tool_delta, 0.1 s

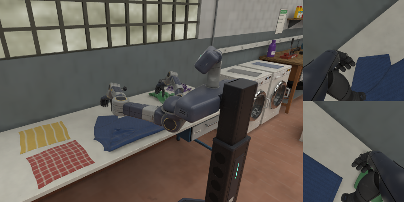R 75 666 1690, -5 100 6, -62 -8 78, 68, tips 15 5 124, 21 88 126, 4 88 125, -12 88 122, -28 90 109. L -318 665 1413, -6 100 7, 62 9 -78, 67, tips 15 -6 125, 21 -88 126, 4 -88 125, -13 -88 122, -28 -90 108. Base. Camera 1611, 0 40 92, 100 0 0

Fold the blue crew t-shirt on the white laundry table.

R500500499500500500501t500500500i500500500m500500500r500500500l500500500 L499500499500500500500t500500500i500500500m500500500r500500500l500500500 B543500501
